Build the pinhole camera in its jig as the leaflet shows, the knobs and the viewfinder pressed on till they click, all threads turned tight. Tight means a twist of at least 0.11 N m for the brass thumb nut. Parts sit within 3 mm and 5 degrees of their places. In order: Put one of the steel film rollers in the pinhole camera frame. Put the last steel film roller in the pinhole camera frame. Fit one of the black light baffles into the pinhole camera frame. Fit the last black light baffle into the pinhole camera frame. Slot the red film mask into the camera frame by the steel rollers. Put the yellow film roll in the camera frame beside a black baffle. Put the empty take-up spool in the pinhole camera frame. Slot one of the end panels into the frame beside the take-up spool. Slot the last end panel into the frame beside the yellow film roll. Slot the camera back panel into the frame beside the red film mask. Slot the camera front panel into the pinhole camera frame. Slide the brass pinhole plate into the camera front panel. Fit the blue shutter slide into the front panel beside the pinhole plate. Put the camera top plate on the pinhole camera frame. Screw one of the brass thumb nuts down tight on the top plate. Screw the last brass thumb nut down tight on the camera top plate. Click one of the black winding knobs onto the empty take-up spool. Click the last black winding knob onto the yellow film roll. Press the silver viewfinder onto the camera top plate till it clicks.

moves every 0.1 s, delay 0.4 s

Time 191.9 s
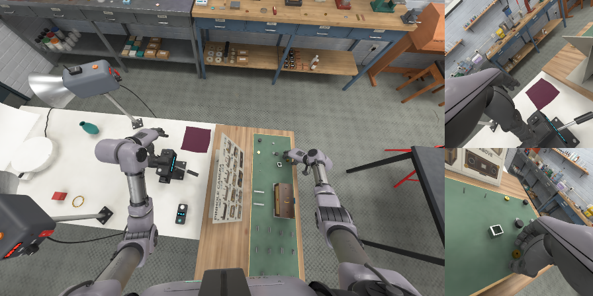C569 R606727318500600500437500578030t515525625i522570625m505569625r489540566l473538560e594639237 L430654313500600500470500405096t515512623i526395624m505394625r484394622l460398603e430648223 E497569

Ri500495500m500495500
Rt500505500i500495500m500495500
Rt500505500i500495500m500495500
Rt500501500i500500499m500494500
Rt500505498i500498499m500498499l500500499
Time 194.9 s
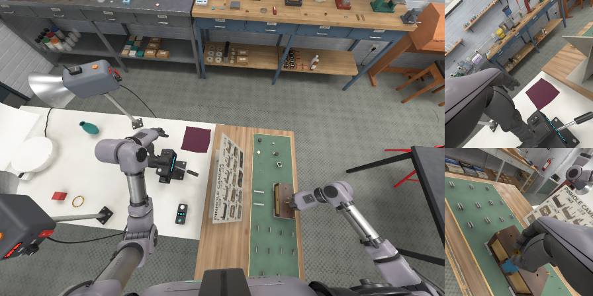C569 R594702247500600501410501457010t515534624i522560626m505558625r488542556l472539551e623618189 L430654313500600500470500405096t515512623i526395624m505394625r484394622l460398603e430648223 E497569

R499500494
hold
hold
hold
hold
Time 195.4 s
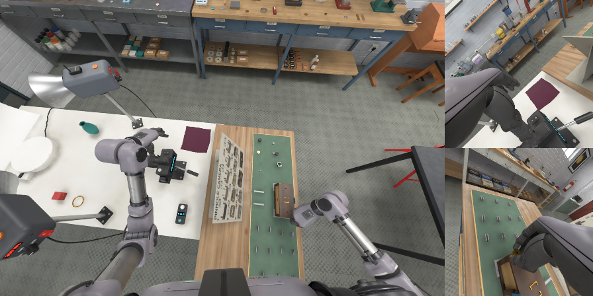C569 R592702236500600500422500437010t515534624i522560626m505558625r488542556l472539551e621618183 L430654313500600500470500405096t515512623i526395624m505394625r484394622l460398603e430648223 E497569

hold
R499501501
hold
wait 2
Ri499492497r500501500l500501500
R501500500
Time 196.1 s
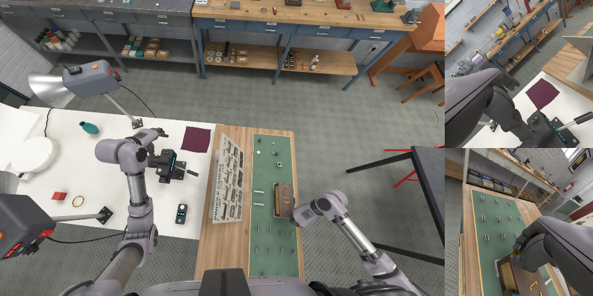C569 R592702236500600500422500438010t515534624i522560626m505558625r488542556l472539551e621619183 L430654313500600500470500405096t515512623i526395624m505394625r484394622l460398603e430648223 E497569

R502501499500500501500
R502502499
R501503500
R499503500
R500503500
R500504500
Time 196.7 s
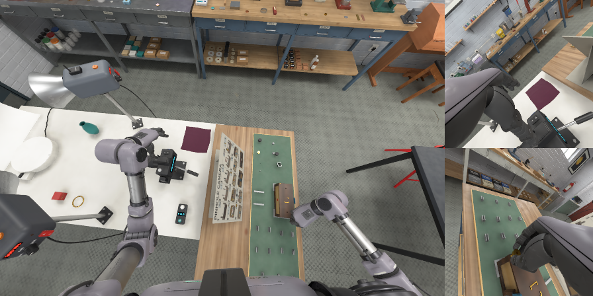C569 R593702236500600500422500438010t515534624i522560625m505558625r488543556l472540551e621618183 L430654313500600500470500405096t515512623i526395624m505394625r484394622l460398603e430648223 E497569

R500504500
R499504500
R500504500
R500504500
R500500500
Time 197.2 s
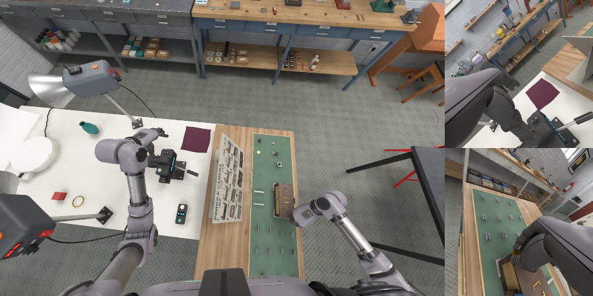C569 R593704235499600500422500438010t515534624i522560625m505558625r488543556l472540551e619620183 L430654313500600500470500405096t515512623i526395624m505394625r484394622l460398603e430648223 E497569

hold
hold
hold
hold
hold
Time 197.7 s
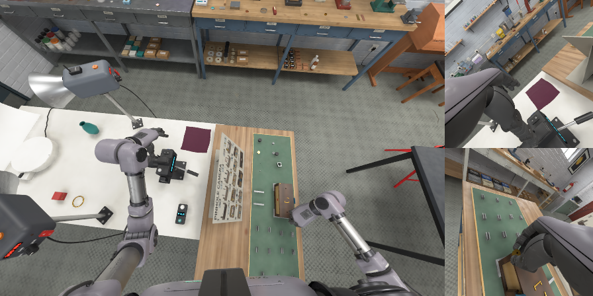C569 R593705236500600500422500438010t515534624i522559625m505558625r488543556l472540551e618621183 L430654313500600500470500405096t515512623i526395624m505394625r484394622l460398603e430648223 E497569

hold
R501500500500504500500
R501500500500511500500
R500500500500525500500
R500500500500542500500
R500500499500552500500t503512497m500496499
R500500500501555500500
R500500500501553500500
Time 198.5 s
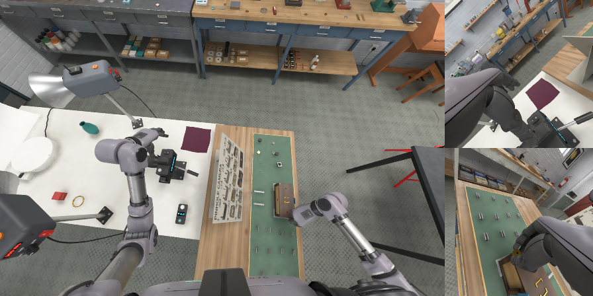C569 R593705236500600500412500453010t515533624i522559625m505558625r488543556l472540551e623616182 L430654314500600500470500405096t515512623i526395624m505394625r484394622l460398603e430648223 E497569

R501501499501549500500
R500501499501545500500
R499500500501543500500
R499500500501542500500
R499500500501540500500
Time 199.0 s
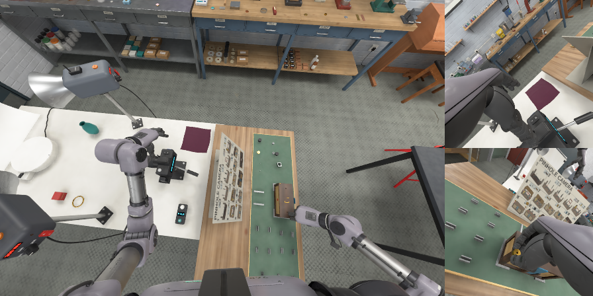C569 R593705235501600499410501543010t516534625i522560625m505558626r488543556l472540551e633595178 L430654314500600500470500405096t515512623i526395624m505394625r484394622l460398603e430648223 E497569

R499500499501539500500
R499500500501539499500
R499501500501539499500
R499501500501541499500
R499501500501543499500
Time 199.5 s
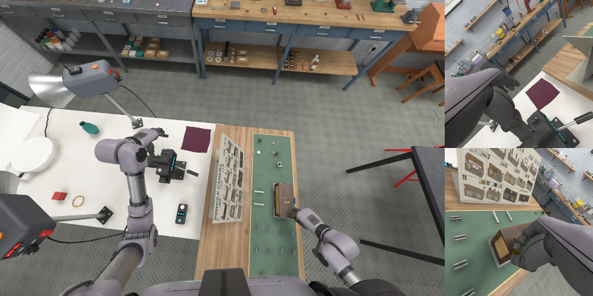C569 R593705235500600499465501593010t516534625i522560625m505558626r488543556l472540551e611604153 L430654313500600500470500405096t515512623i526395624m505394625r484394622l460398603e430648223 E497569

R499501500501547499500
R500500501501553500500
R500500501500556500500t501511496m500495497
R500500501500556499500
R500500501500556499500
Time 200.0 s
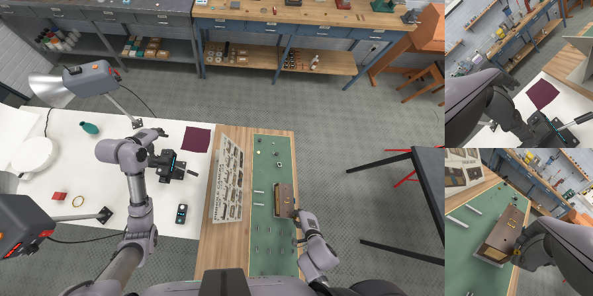C569 R592705236500600500539500592010t516534625i522560625m505558626r488543556l472540551e585615144 L430654313500600500470500405096t515512623i526395624m505394625r484394622l460398603e430648223 E497569

R500500501499557499500
R500500501499555500500
R500500500499555500500
R500500500499557500500i500495498
R500500500498555500500
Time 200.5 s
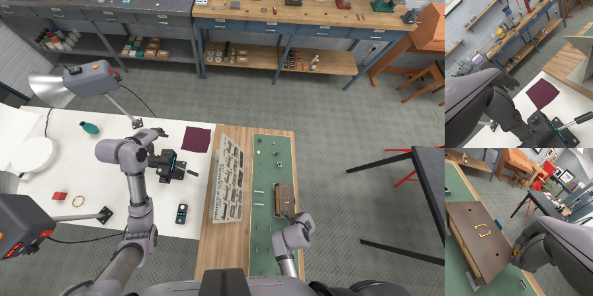C569 R593705236500600500599500513010t515533624i521559625m505558625r488543556l472540551e558633155 L430654313500600500470500405096t515512623i526395624m505394625r484394622l460398603e430648223 E497569

R500499500498538500500
hold
R500500500499503500500
hold
Rt502510497m500496498
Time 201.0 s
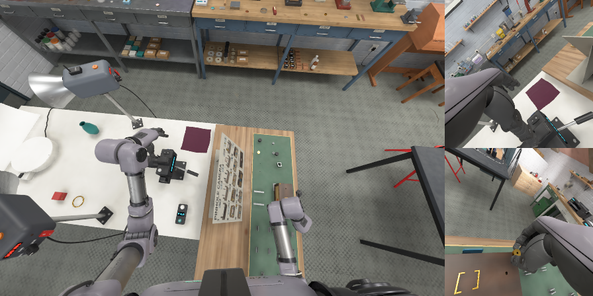C569 R593705236500600500571500430011t515533624i522559625m505559625r488543556l472540551e561645174 L430654314500600500470500405096t515512623i526395624m505394625r484394622l460398603e430648223 E497569

R499499500500499500500t501504499i500498499m500498499
R500499500500497500500t500499500i500501500m500501500
R500499500500493500500
R500499500500488500500t500499500i500501500m500501500
R499500499500475500500t500499500i500501500m500501500
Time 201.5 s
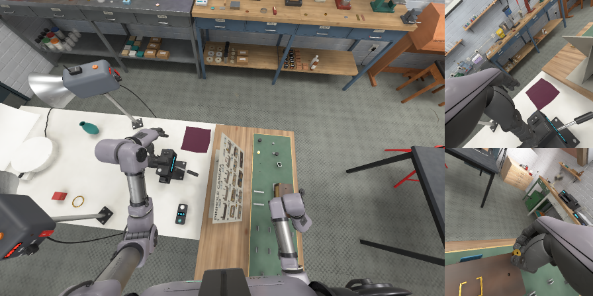C569 R593705236500600500570500428011t515533624i522559625m505559625r488543556l472540551e561645175 L430654313500600500470500405096t515512623i526395624m505394625r484394622l460398603e430648223 E497569

R499500499500460500500t500498500i500502500m500502500
R499500499500450500500t500495500i500505500m500506500r500499502l500499502
R500500499501448500500t500496500i500505500r500498506l500499504
R500500499501448500500r500497507l501498506
R500500499501448500500r500498507l500498505
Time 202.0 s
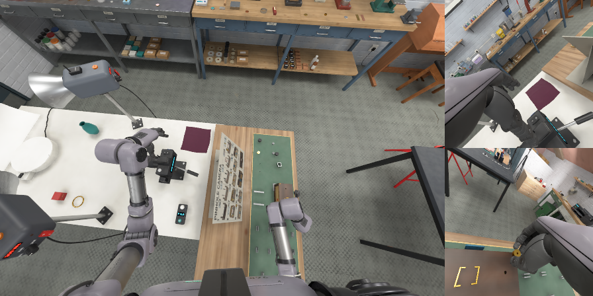C569 R592705236500600499591500459015t515531624i522562625m505561625r488543556l472540551e557641167 L430654314500600500470500405096t515512623i526395624m505394625r484394622l460398603e430648223 E497569

R500499500501449500500l500499504
R500499499501448500500r500500503
R500500499501448501500
R500500499501449501500l500500501
R501499499501449501500
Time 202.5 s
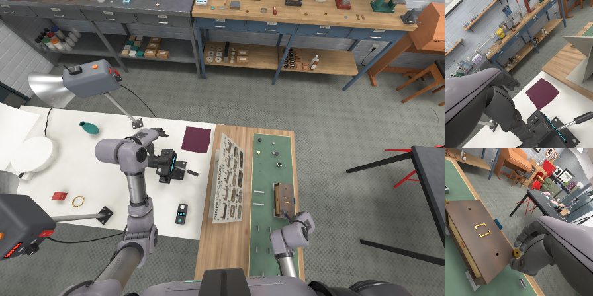C569 R592705236501600498587500550024t515527624i522567625m505566625r489540564l473538558e564627148 L430654314500600500470500405096t515512623i526395624m505394625r484394622l460398603e430648223 E497569

R501500499501450501500
R501500500500454501500
R500499501500459501500
R500499501500462501500
R501500500500461501500
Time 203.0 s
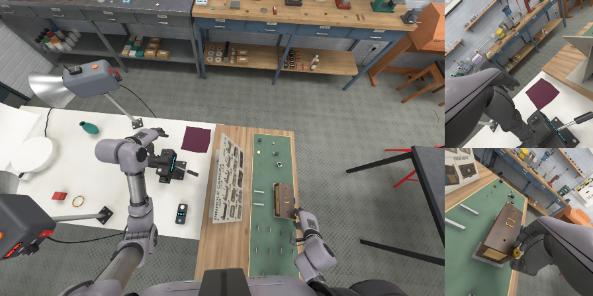C569 R592705235501600500510500599025t515527624i522567625m505566625r489540566l473538559e594611145 L430654313500600500470500405096t515512623i526395624m505394625r484394622l460398603e430648223 E497569

R501500500500460500500
R501500500499460500500
R500500500499460500500
R500499501499459501500
R500499501499455501500
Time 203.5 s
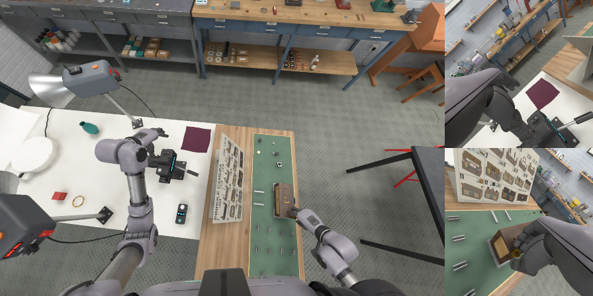C569 R593705235501600501441500581025t515527624i522567625m505566625r489540566l473538559e620600160 L430654313500600500470500405096t515512623i526395624m505394625r484394622l460398603e430648223 E497569

R500499501499451501500
R500499500498449500500
R500499500498449500500
R501500501499449500500
R501501501499448500500
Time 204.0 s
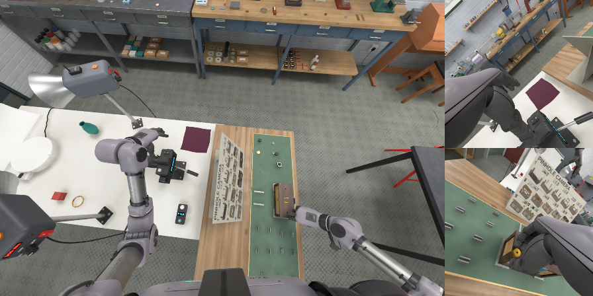C569 R593705235500600502401500512025t515527624i522567625m505566625r489540566l473538559e633598182 L430654314500600500470500405096t515512623i526395624m505394625r484394622l460398603e430648223 E497569

R501501501499450499500
R500500501499451498500
R500499500498468498500
R500499500498488498500
hold
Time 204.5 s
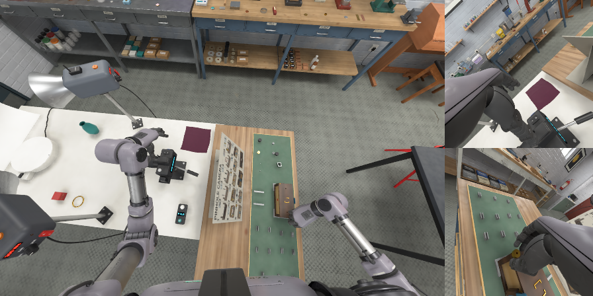C569 R593705236498600502432500427025t515527624i522567625m505566625r489540566l473538559e615624183 L430654313500600500470500405096t515512623i526395624m505394625r484394622l460398603e430648223 E497569

hold
Rt500502500m500498500
R501501500500501499500t500505500i500497500m500495500
R502502500500502500500t500505500m500495500
R502502500500504500500t500505500i500496500m500495500
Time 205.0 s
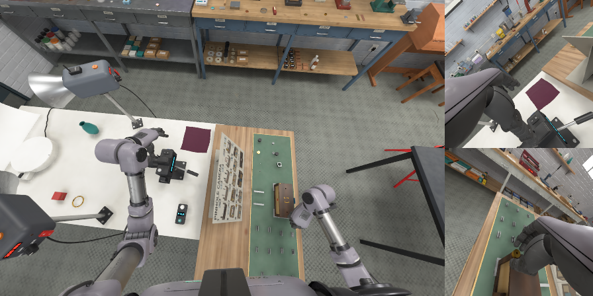C569 R593705236499600500455499410025t515527624i522567625m505566625r489540566l473538559e604634184 L430654313500600500470500405096t515512623i526395624m505394625r484394622l460398603e430648223 E497569

R501500500500505500500i500496500
R500500499500509500500t500502500i500496500m500499500
R500500500500515500500t500502499i500501500m500498499
R501500499500530500500t501506498i500500499m500497498r500500498l500500498
R501500499500546500500t501509497i500498499m500495498r500500497
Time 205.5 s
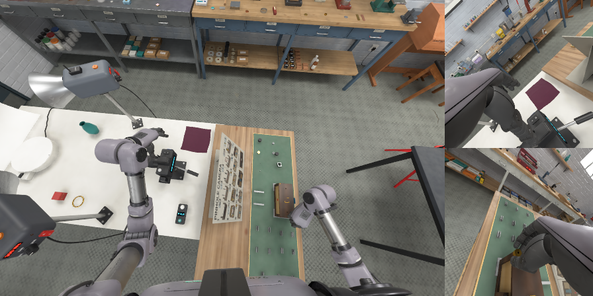C569 R593706236499600500451499413014t515533624i522563625m505561626r489540566l473538559e606633184 L430654313500600500470500405096t515512623i526395624m505394625r484394622l460398603e430648223 E497569

R501499499500553500500t501510497m500495498l500500497
R500499500501556501500m500493498r500500497
R500499500501556501500i500497499m500492497r500500497l500500498
R500499499501556501500m500493497l500500498
R500500499501551500500r500500497l500500498
